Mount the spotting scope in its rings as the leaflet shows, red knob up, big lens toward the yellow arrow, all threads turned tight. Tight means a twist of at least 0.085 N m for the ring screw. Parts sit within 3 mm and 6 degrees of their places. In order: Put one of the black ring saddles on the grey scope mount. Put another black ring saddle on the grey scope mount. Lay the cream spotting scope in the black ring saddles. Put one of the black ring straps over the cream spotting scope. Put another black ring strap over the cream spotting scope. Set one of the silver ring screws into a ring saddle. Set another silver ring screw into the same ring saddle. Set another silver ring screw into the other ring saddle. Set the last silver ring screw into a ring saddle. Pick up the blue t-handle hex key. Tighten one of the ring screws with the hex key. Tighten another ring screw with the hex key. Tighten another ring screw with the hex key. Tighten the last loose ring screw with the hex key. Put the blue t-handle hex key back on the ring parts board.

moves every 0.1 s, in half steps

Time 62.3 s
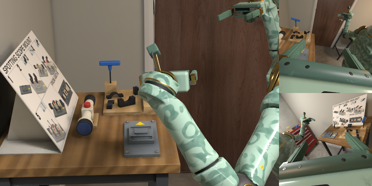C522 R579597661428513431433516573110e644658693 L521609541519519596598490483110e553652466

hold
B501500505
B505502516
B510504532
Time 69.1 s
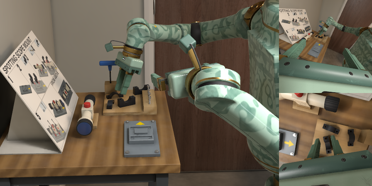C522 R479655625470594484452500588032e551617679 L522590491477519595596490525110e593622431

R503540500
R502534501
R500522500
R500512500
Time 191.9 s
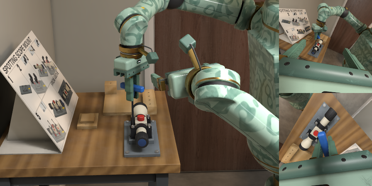C522 R493633559500600500446500416015e523570624 L522590491477519596596490525110e593622431

hold
hold
R499504502
R499508502
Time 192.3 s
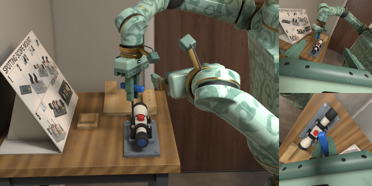C522 R492633559500600499447499415015e523570625 L522590491477519596596490525110e593622431

R500510503
R502508501498508499500
R502506501498542499500
R500504500500578500500e496514499
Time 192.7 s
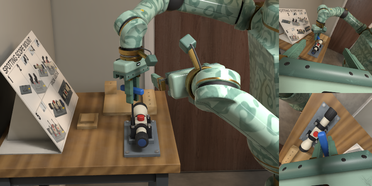C522 R492635559500600499437499422015e523571625 L522590491477519595596490525110e593622431

R500502500500602500500
R500500500500614500500
R500500500500620500500
R500500500500622500500
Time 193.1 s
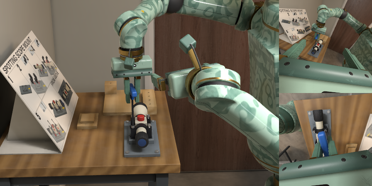C522 R492635559500600499400500492015e522574626 L522590491477519595596490525110e593621431

R500500500500622503500
R500500500500620503500
R499500502500620500500
R499500502500622500500e496522502
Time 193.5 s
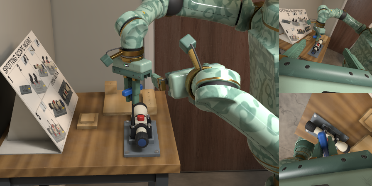C522 R492635559500600499431500572015e522576626 L522590491477519596596490525110e593621431

R499500502500622500500
R499500502499622502500
R499500502499622502500
R500500500502620501500
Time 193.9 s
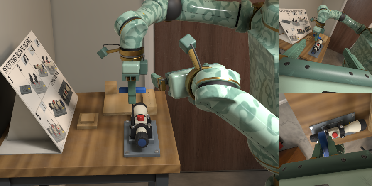C522 R492635560500600499514501599015e521580627 L522590491477519595596490525110e593622431

R500500500502620501500
R499500502500620500500
R499500502499622502500
R499500502499620502500
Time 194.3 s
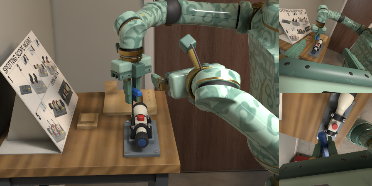C522 R492635560500600500586500551015e521584626 L522590491477519595596490525110e593622431

R500500500502610501500
R500500500500594500500
R500500500500558500500
hold
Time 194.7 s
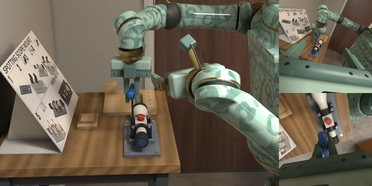C522 R492635560501600500599499488015e521587626 L522590491477519595596490525110e593622431

hold
R500500500500500503500
hold
hold
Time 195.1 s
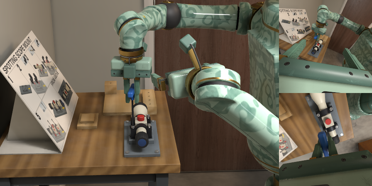C522 R492635560500600500599500487015e521587626 L522590491477519596596490525110e593622431

R500492500500488500500
R500484500500472503500
R503484500500450503500
R503492500500426500500
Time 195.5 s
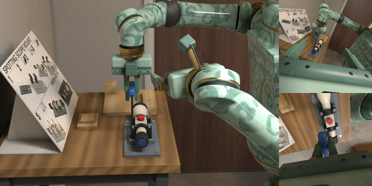C522 R492633560499600500600501507015e521584626 L522590491477519596596490525110e593622431

R500496500501404498500e501488498
R500498500500388500500
R500500500500382500500
R502498501500380500500
